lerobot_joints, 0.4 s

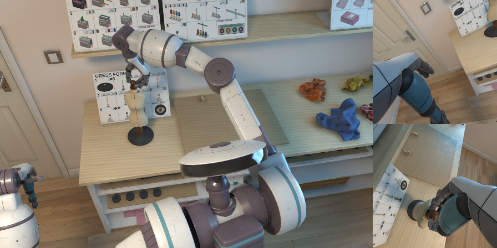R joints 147 1 -115 49 122 -101 159, 871 83 1202, 21 40 -89, -39 -80 -45, 19, tips 22 38 153, 34 78 155, 9 78 154. L joints 28 60 46 120 71 -103 7, 503 597 1106, 0 0 -100, -100 0 0, 119, tips 22 14 152, 30 -130 154, 6 -130 154. Torso joints 411. Base. Camera -305 301 2150, 63 -27 -73, -38 -92 1
{"right_j1.pos": 146.9, "right_j2.pos": 0.6, "right_j3.pos": -114.6, "right_j4.pos": 49.3, "right_j5.pos": 122.1, "right_j6.pos": -100.7, "right_j7.pos": 158.8, "right_grip.pos": 16, "right_thumb_x.pos": 22.0, "right_thumb_y.pos": 38.1, "right_thumb_z.pos": 152.8, "right_index_x.pos": 34.2, "right_index_y.pos": 77.6, "right_index_z.pos": 154.6, "right_middle_x.pos": 9.2, "right_middle_y.pos": 77.6, "right_middle_z.pos": 154.0, "left_j1.pos": 27.5, "left_j2.pos": 60.1, "left_j3.pos": 45.6, "left_j4.pos": 119.8, "left_j5.pos": 71.3, "left_j6.pos": -103.3, "left_j7.pos": 7.2, "left_grip.pos": 100, "left_thumb_x.pos": 21.5, "left_thumb_y.pos": 13.7, "left_thumb_z.pos": 151.9, "left_index_x.pos": 29.9, "left_index_y.pos": -129.7, "left_index_z.pos": 153.6, "left_middle_x.pos": 5.8, "left_middle_y.pos": -130.2, "left_middle_z.pos": 154.5, "t1.pos": 410.8, "forward.pos": 0.0, "left.pos": 0.0, "turn_left.pos": 0.0}

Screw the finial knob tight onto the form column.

{"right_j1.pos": 146.4, "right_j2.pos": 1.8, "right_j3.pos": -113.0, "right_j4.pos": 50.2, "right_j5.pos": 117.8, "right_j6.pos": -99.7, "right_j7.pos": 141.0, "right_grip.pos": 19, "right_thumb_x.pos": 22.2, "right_thumb_y.pos": 35.9, "right_thumb_z.pos": 152.8, "right_index_x.pos": 34.4, "right_index_y.pos": 79.4, "right_index_z.pos": 154.6, "right_middle_x.pos": 9.2, "right_middle_y.pos": 79.5, "right_middle_z.pos": 153.9, "left_j1.pos": 27.6, "left_j2.pos": 60.1, "left_j3.pos": 45.6, "left_j4.pos": 119.8, "left_j5.pos": 71.3, "left_j6.pos": -103.3, "left_j7.pos": 7.3, "left_grip.pos": 100, "left_thumb_x.pos": 21.5, "left_thumb_y.pos": 13.7, "left_thumb_z.pos": 151.9, "left_index_x.pos": 29.9, "left_index_y.pos": -129.7, "left_index_z.pos": 153.6, "left_middle_x.pos": 5.8, "left_middle_y.pos": -130.2, "left_middle_z.pos": 154.5, "t1.pos": 410.5, "forward.pos": 0.0, "left.pos": 0.1, "turn_left.pos": 0.0}
